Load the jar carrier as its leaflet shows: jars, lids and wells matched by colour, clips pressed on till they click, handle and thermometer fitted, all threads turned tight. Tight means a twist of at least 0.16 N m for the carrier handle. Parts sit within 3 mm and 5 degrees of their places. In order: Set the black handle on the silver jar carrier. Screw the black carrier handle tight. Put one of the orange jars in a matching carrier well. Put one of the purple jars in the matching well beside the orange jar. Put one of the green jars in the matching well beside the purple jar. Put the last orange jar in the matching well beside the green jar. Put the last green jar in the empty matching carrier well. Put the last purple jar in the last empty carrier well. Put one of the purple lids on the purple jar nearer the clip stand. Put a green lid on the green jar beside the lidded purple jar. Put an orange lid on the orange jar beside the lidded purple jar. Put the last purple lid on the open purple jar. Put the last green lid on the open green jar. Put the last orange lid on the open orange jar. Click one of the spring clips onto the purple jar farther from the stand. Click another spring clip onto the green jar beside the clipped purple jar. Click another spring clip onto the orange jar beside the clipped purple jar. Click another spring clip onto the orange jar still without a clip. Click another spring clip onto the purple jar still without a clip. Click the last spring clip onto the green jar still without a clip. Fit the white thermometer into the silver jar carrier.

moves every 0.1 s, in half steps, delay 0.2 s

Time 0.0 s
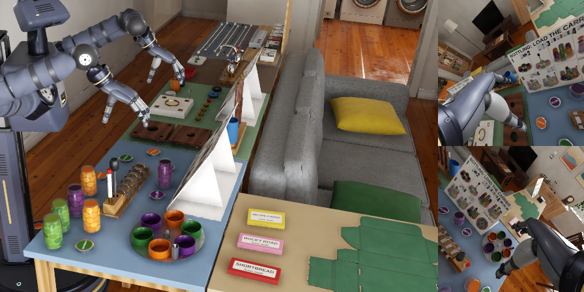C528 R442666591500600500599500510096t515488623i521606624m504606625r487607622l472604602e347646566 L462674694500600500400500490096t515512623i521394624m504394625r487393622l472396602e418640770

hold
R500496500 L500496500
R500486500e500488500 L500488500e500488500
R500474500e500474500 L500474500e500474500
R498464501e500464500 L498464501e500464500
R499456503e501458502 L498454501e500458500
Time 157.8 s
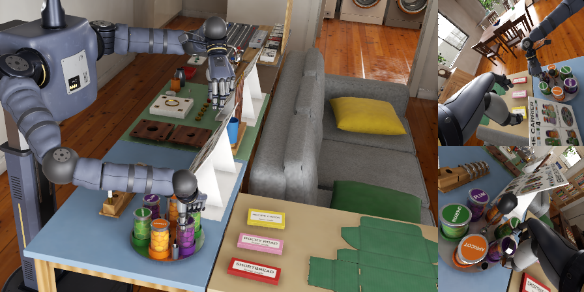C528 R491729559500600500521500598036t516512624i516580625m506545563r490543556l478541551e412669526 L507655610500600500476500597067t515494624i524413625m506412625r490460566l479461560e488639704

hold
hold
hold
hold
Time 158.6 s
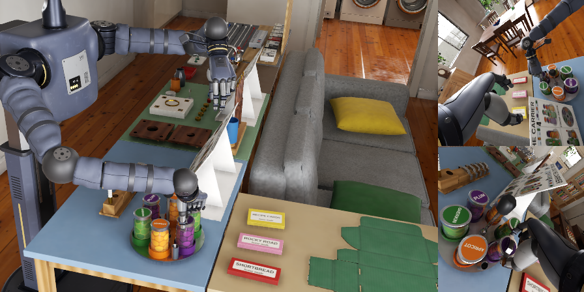C528 R491728559500600500522500598036t515512625i517580626m506545563r490543556l478541551e412667525 L507655610500600500476500597067t515494624i524413625m506412625r490460566l479461560e488639704

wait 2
R500500500t502520497i501481497
Rt500501500i500499500
Rt500499500i500501500
Rt500498500i500503500
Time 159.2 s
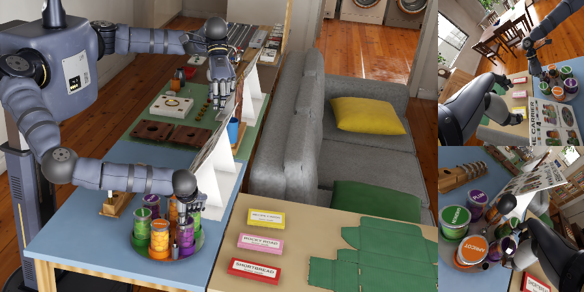C528 R491729558500600500523500597036t515511625i517581626m506545563r490543556l478541551e412668525 L507655610500600500476500597067t515494624i524413625m506412625r490460566l479461560e488639704

R500498500t500497500i500503500
R500494500t500492499i500508500m500499503r500499502l500499501
R500478500t500493500i499506500m500499506r500500504l500499504
R498460501t500497500i499503500r500499504l500499503
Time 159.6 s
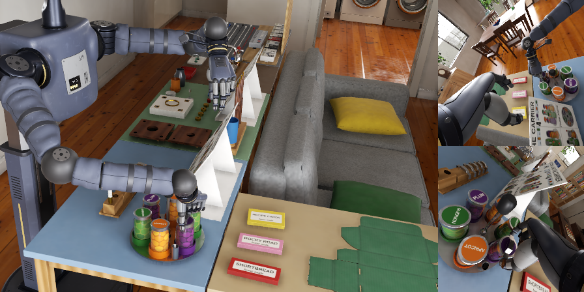C528 R491729559500600500523500597042t515508625i517584626m506545563r490543556l478541551e412668525 L507655610500600500476500597067t515494624i524413625m506412625r490460566l479461560e488639704

R499428503t500501500m500500506l501499505
R497400510500496500500m500500506r500497504l501499504
R495396530500486500500t500502500i499500500r500498504l501499504e511454489
R490412558500474500500r500499504l500500502
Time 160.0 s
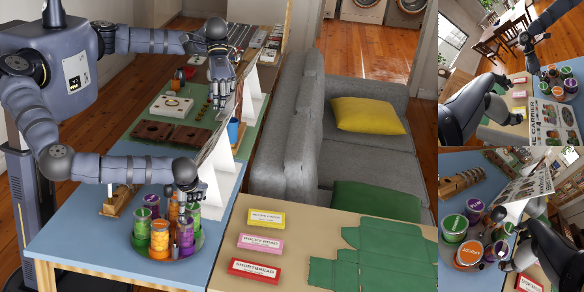C528 R491717559500600500523500597048t515503624i516589626m506544570r490542561l479540556e411664523 L507655610500600500476500597067t515494624i524413625m506412625r490460566l479461560e488639704

R486450589500462500500m500500501r500500502l500500501
R481490611501452502500r500500502l500500501
R476524619501448502500
R473542616500446500500
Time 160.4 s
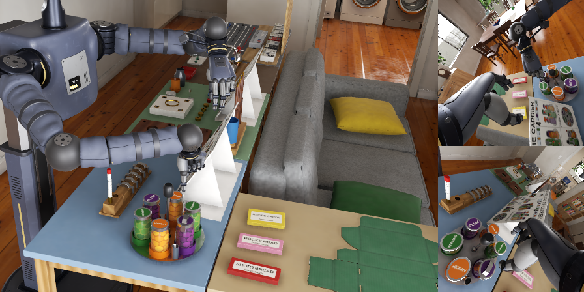C528 R488702574501600500500500600047t515505624i515589626m506544574r490540565l479539559e416657524 L507655610500600500476500597067t515494624i524413625m506412625r490460566l479461560e488639704

R462552612500444500500e543524560
R449554606501444502500e533524558
R434554595500444500500e524528551
R421554585500444500500e516532545
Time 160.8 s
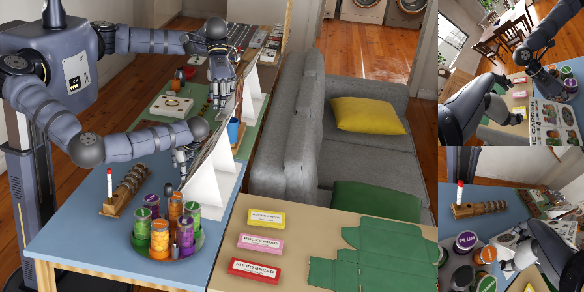C528 R481711599500600499460501592047t515505624i515589626m506544574r490540566l479539560e426662536 L507655610500600500476500597067t515494624i524413625m506412625r490460566l479461560e488639704

R410554572501444502500e506534536
R401552560501446502500e498534529
R396552552502448499500e495534526
R393552546502448499500e495534526
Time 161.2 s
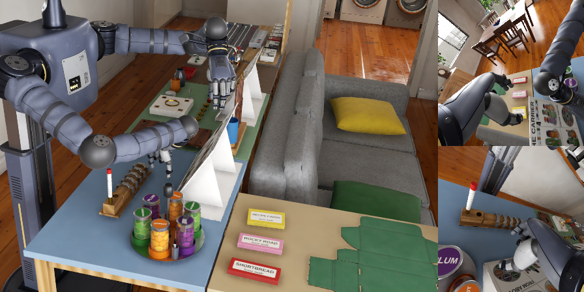C528 R463723616500600499425500567047t515505624i515589626m506544574r490540566l479539560e430669546 L507655610500600500476500597067t515494624i524413625m506412625r490460566l479461560e488639704

R396556543501452502500e495534530
R409556536499458503500
R439546524500472500500
R466534513500486500500
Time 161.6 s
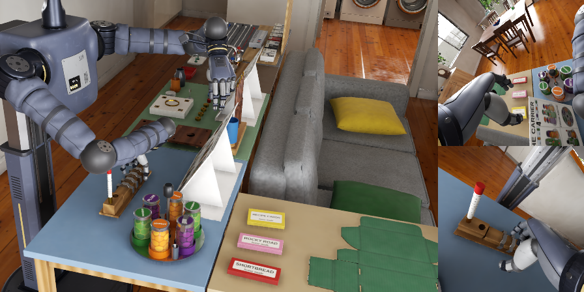C528 R440735626500600500406500535047t515505624i515589626m506544574r490540566l479539560e429676552 L507654610500600500476500597067t515494624i524413625m506412625r490460566l479461560e488639704

R487520505500494500500
hold
hold
hold
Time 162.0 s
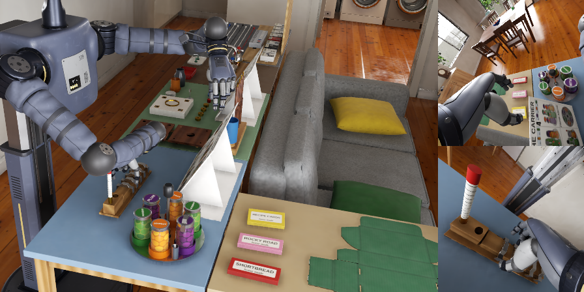C528 R434741629500600500403501524047t515505624i515589626m506544574r490540566l479539560e428680557 L507655610500600500476500597067t515494624i524413625m506412625r490460566l479461560e488639704

R500514500t500505500i500496500
R502530499
R500534500
R500528500t500504500i500496500
R500516500t500504500
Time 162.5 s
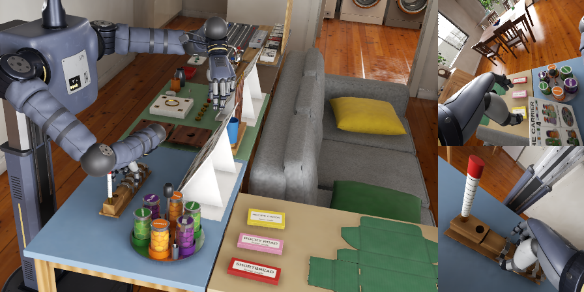C528 R434745629500600500403500524042t515508624i515586626m506544574r490540566l479539560e428682557 L507655610500600500476500597067t515494624i524413625m506412625r490460566l479461560e488639704

Rt500504500i500496500
R500500500500502500500t500502500i501498500
Rt500507500i501492500m500500498r500500498l500500498
R500498500t500514499i501486499m500500497r500500497
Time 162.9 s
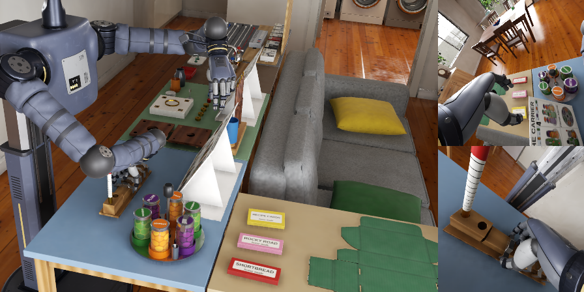C528 R434748629500600500403500524038t515511624i515584626m506544574r490540566l479539560e427683558 L507655610500600500476500597067t515494624i524413625m506412625r490460566l479461560e488639704

R500484500t501515498i501484498m500500497l501500497
R501464497t501517498i501484498m500500497r500500497
R508432493500506500500i501484498m500500497r500500497l501501497
R519408484500514500500m500500497r500500497
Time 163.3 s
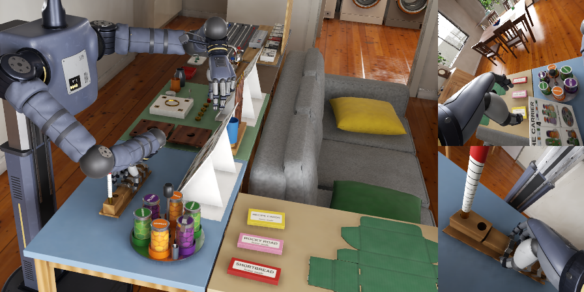C528 R434747629500600500403500525036t515512624i515582626m506544571r490540563l479539558e427683558 L507655610500600500476500597067t515494624i524413625m506412625r490460566l479461560e488639704

R542408464500530500500m500500497r500500497l500500498e506454448
R562418445501546502500t502517498m500500497r500500497l500500498
R577432433501556502500
R585446426500562500500m500500497r500501498l500501498
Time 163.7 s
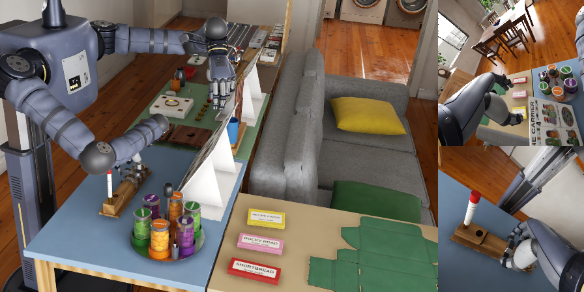C528 R441728624501600500409501541036t515512624i515582625m506544567r490540560l479540554e428673547 L507655610500600500476500597067t515494624i524413625m506412625r490460566l479461560e488639704

R588456424500564500500
R588458424500564500500e477468451
R588458424500564500500m500501499r499501499l500501499e479466457
R588458424499566498500
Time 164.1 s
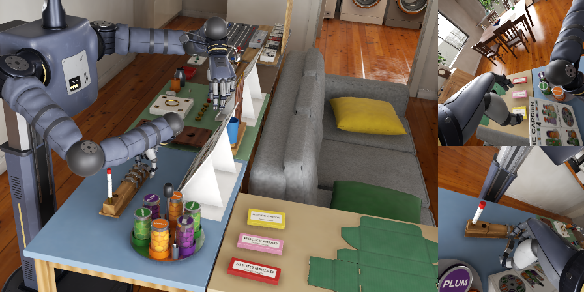C528 R457717610500600500432500574036t516512624i515582625m506544564r491541557l479541552e423669537 L507655610500600500476500597067t515494624i524413625m506412625r490460566l479461560e488639704

R588460424499564498500
R587464425500564500500t500517498r500502499
R584484428500562500500
R576512436497556499500e494494491
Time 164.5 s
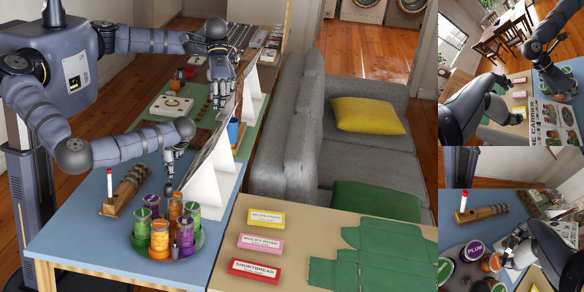C528 R479707591500600500481500598036t516512624i515582625m506545563r490541557l478542551e419661528 L507655610500600500476500597067t515494624i524413625m506412625r490460566l479461560e488639704

R556550452497542499500e496512501
R535576469499526498500e497528510
R516572485499512498500e498528512
R505552496e499520509
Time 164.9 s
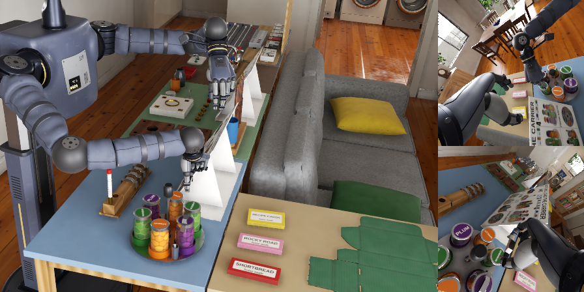C528 R492710579499600500516500599036t515512624i515582625m506545563r490543556l478542551e418662528 L507655610500600500476500597067t515494624i524413625m506412625r490460566l479461560e488639704

R501526502499500498500
hold
hold
hold
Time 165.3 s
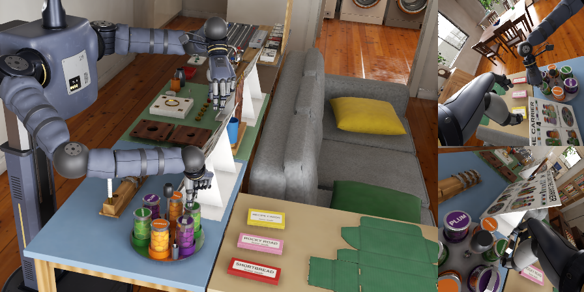C528 R495721577500600500522500598036t515512624i515582625m506545563r490543556l478542551e418666530 L507655610500600500476500597067t515494624i524413625m506412625r490460566l479461560e488639704

R498514501t502521497i502480497
R499526503t503532493i504469493
R499532503t503536491i504465491
R500530500t503538490i504464490
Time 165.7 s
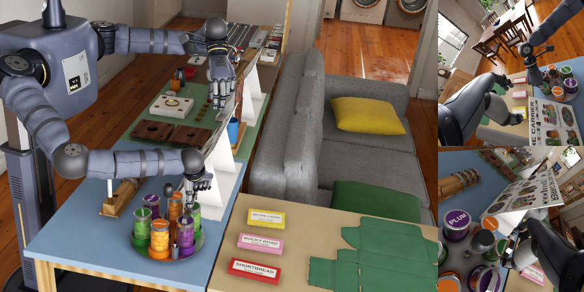C528 R494724577500600500522500598036t515513624i515581625m506545563r490543556l478542551e418667530 L507655610500600500476500597067t515494624i524413625m506412625r490460566l479461560e488639704

R500530500
R498526501
R498526501
R498530501
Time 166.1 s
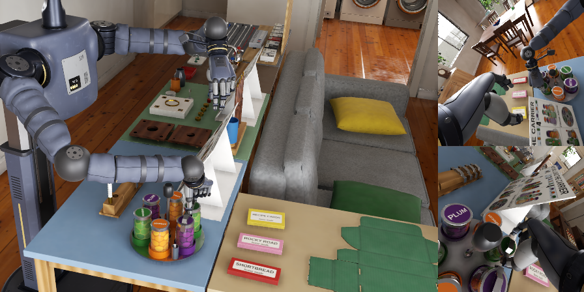C528 R495729577501600500522500598035t515513624i516581625m506545563r490543556l478542551e418669532 L507654610500600500476500597067t515494624i524413625m506412625r490460566l479461560e488639704

hold
R497526499
R497516499
R497504499
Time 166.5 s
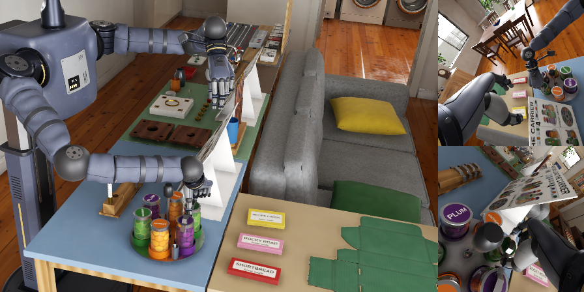C528 R495729577501600500522500598036t515512624i516580625m506545563r490543556l478542551e418670532 L506654610500600500476500597067t515494624i524413625m506412625r490460566l479461560e488639704

R497496499
R497490499
R497490499
hold
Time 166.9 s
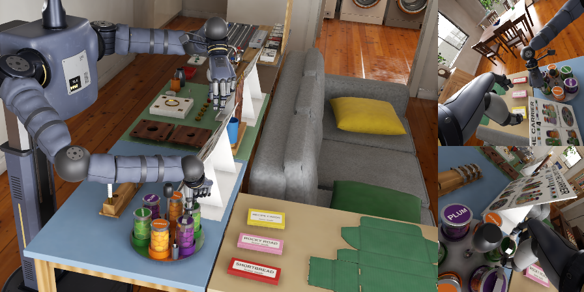C528 R495729577500600500522500598036t514512624i516580625m506545563r490543556l478542551e418670532 L507655610500600500476500597067t515494624i524413625m506412625r490460566l479461560e488640704

hold
hold
hold
R500498500500502500500
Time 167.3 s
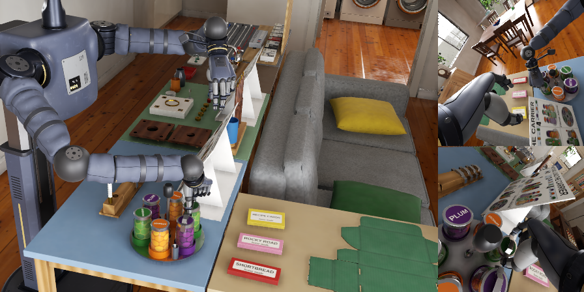C528 R494728577500600500522500598036t514512624i517580625m506545563r490543556l478542551e418670531 L507654610500600500476500597067t515494624i524413625m506412625r490460566l479461560e488639704

R500502500500506500500
hold
hold
hold
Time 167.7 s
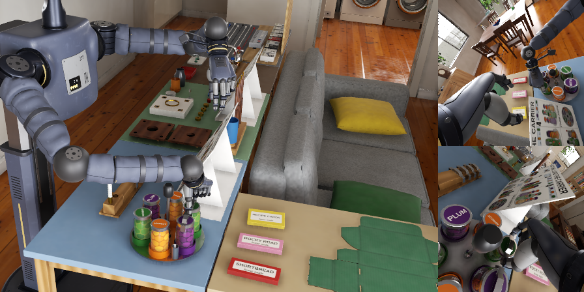C528 R495729577500600500524500597036t514512624i517580625m506545563r490543556l478542551e417670531 L507655610500600500476500597067t515494624i524413625m506412625r490460566l479461560e488639704

R498500501t502520497i501482497
Rt500501500i500499500
R498500501t500499500i500501500
Rt500497500i500502500
R500498500t500497500i500503500
R500492500t501494500i500505500m500499503r500499502l500499501
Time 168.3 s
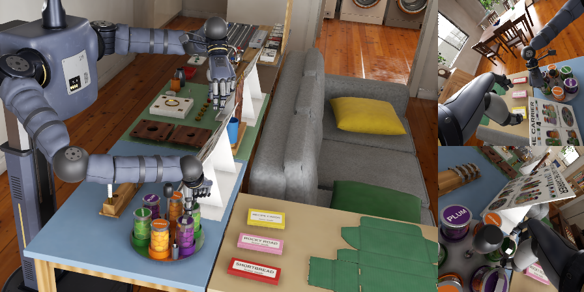C528 R494729577500600500524500597039t514510624i517582625m506545563r490543556l478542551e417670531 L507655610500600500476500597067t515494624i524413625m506412625r490460566l479461560e488639704

R500480500t501497500i499504500m500499507r500497503l500498504
R498462501t501500500i499501500m500498507r500499505l500499503e499478487
R495432504500498500500m500500506r500499503l501499506e502464482
R489410511500492500500t500502500m500500505r500500502e503460481
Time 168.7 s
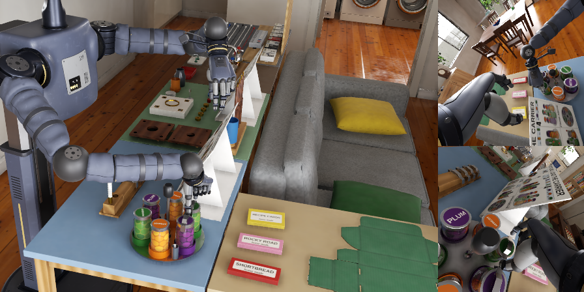C528 R495726577500600500524500597045t515506624i516587625m506544568r490541558l478540554e417669531 L507655610500600500476500597067t515494624i524413625m506412625r490460566l479461560e488639704

R474414527500480500500r500500502l501499504e506466487
R457436545500468500500r500500502
R441476562501454502500r500500502
R428514573501444502500r500500502
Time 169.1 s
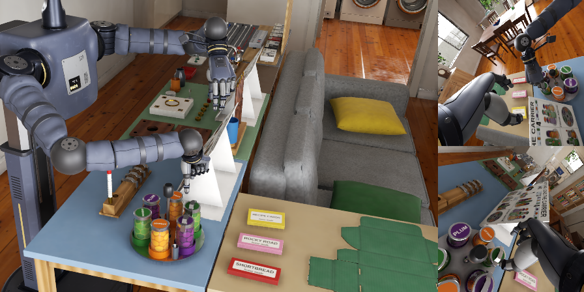C528 R490708582501600500514500599043t515507624i516586625m506543574r490541562l479539559e418661527 L507655610500600500476500597067t515494624i524413625m506412625r490460566l479461560e488640704

R424540579499440503500r500500502
R422554580501440502500r500500502e517526532
R422558580500440500500
R424558579500442500500r500500501
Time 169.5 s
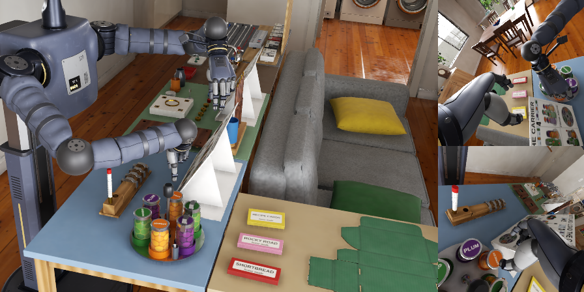C528 R473714600500600500467500594042t515507624i516586625m506544574r490541565l479539559e421665532 L507655610500600500476500597067t515494624i524413625m506412625r490460566l479461560e488639704

R424556579501442502500
R422556580501440502500
R422556580500440500500
R424556579500442500500e526528571
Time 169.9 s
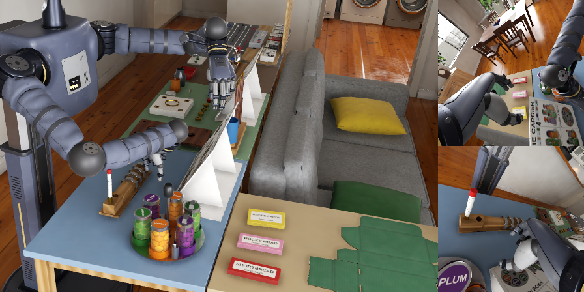C528 R458725615500600500433500574042t515507624i516586625m506544574r490541566l479539559e425671540 L507655610500600500476500597067t515494624i524413625m506412625r490460566l479461560e488639704

R427554576500444500500e524524577
R435548569500450500500e517524577
R451536551500462500500
R469522530500476500500
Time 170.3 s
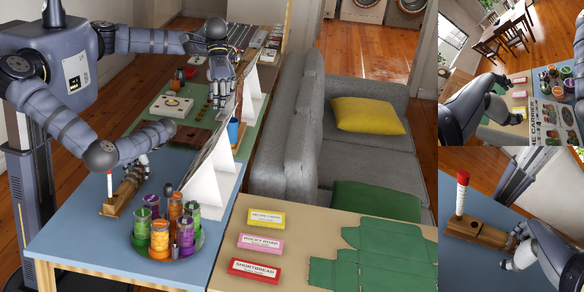C528 R442737632500600500408500539042t515507624i516586625m506544574r490541566l479539559e430677556 L507654610500600500476500597067t515494624i524413625m506412625r490460566l479461560e488639704

R485510512
hold
R500500500501500502500
hold
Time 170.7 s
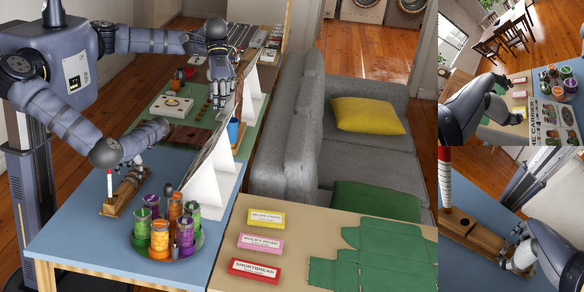C528 R436741638500600500403501524042t515507624i516586625m506544574r490541566l479539559e431681565 L507655610500600500476500597067t515494624i524413625m506412625r490460566l479461560e488639704

R501498502500500500500
hold
hold
R499516498t500497500i499503500
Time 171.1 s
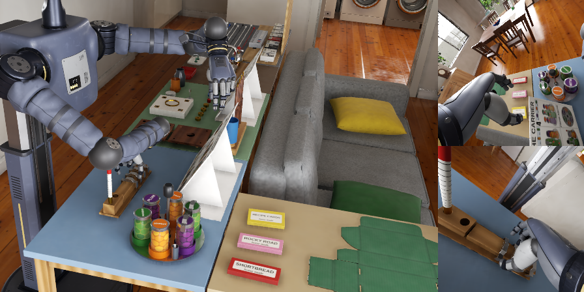C528 R436741638500600500403500524042t515507624i516586625m506544574r490541566l479539559e431681565 L507655610500600500476500597067t515494624i524413625m506412625r490460566l479461560e488639704

R500530500
R500532500
R500528500
R499518498
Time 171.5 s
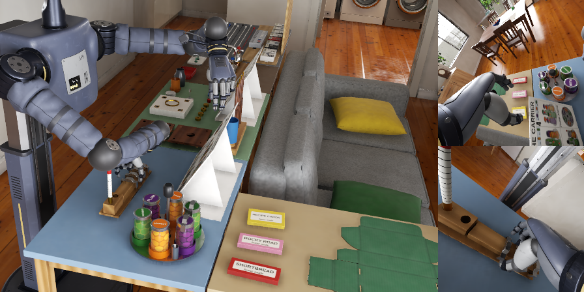C528 R436745638500600500403500524046t515505624i515589625m506544574r490541566l479539559e431682566 L507655610500600500476500597067t515494624i524413625m506412625r490460566l479461560e488639704

hold
hold
hold
R500500500t500505500i500495500
R501502502
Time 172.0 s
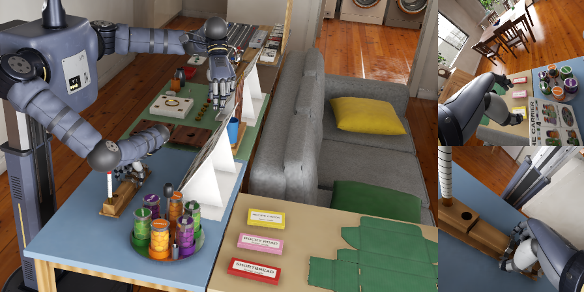C528 R436748638500600500403500524046t515505624i515589625m506544574r490541566l479539559e430683567 L507655610500600500476500597067t515494624i524413625m506412625r490460566l479461560e488639704

Rt500505500i500495500
Rt500504500i500495500
Rt500504500i500495500
Rt500499500i500499500
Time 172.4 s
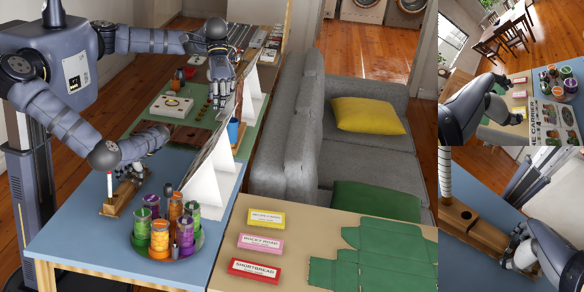C528 R436749638500600500403500524039t515510624i515583625m506544574r490541566l479539559e430684567 L507655610500600500476500597067t515494624i524413625m506412625r490460566l479461560e488639704

R500498500t500505500i501494500
R500482500t501512499i502488499m500500497r500500497l500500498
R499462498500502500500t501517498i502484498l501500497
R501436487500506500500m500500497r500500497
R504414473500512500500t501518498i501483498m500500497r500500497l501501497e509464451
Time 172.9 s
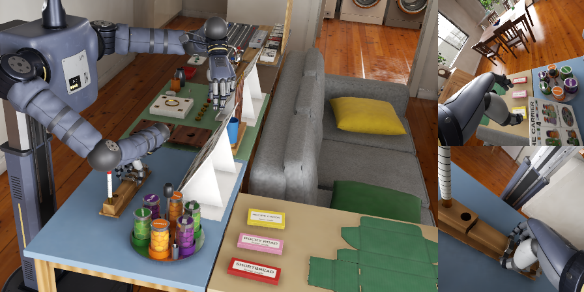C528 R436746638500600500403500525037t515511624i515581625m506544572r490541564l479539558e430683567 L507655610500600500476500597067t515494624i524413625m506412625r490460566l479461560e488639704

R506408448500524500500m500500497e498458423
R510416423500536500500m500500497r500500497l500500498
R513428402500544500500m500500497r500500497l500500498
R514438389501550502500
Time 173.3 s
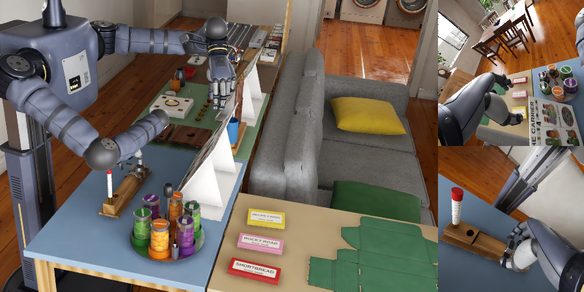C528 R437728630501600500407501538036t515511624i515581625m506544569r490541561l479540555e431676556 L507655610500600500476500597067t515494624i524413625m506412625r490460566l479461560e488639704

R519446385501554502500t502517498m500500497r499501497l500501498
R524452385500556500500
R531452387498556501500e421456413
R540452388499556503500m500501498r500501499l500501499
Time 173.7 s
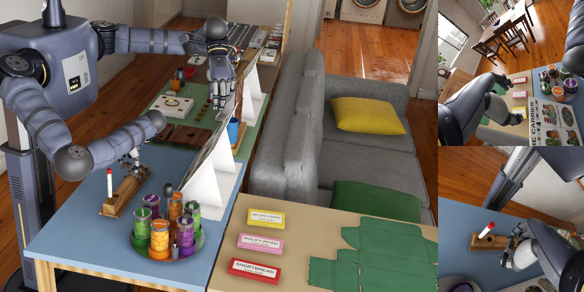C528 R442713603501600500432500573036t515511624i515581625m507544565r490541557l479540552e413667526 L507655610500600500476500597067t515494624i524413625m506412625r490460566l479461560e488639704

R550452392500556500500
R556452396500556500500
R561454403500554500500
R565460408498552501500
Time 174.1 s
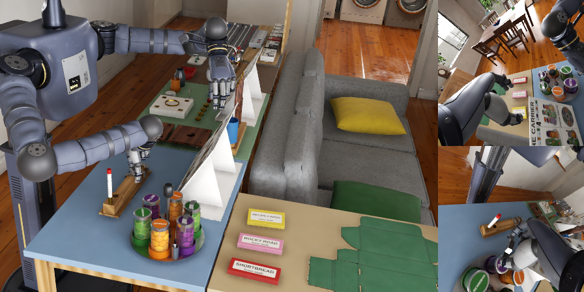C528 R450704582500600500464500593036t516511624i515581625m507545563r490542556l478541551e401660515 L507655610500600500476500597067t515494624i524413625m506412625r490460566l479461560e488639704

R562480418498548501500e484478487
R555502427500542500500e488488492
R547534439499536498500e493506498
R539564450497528499500e495520504
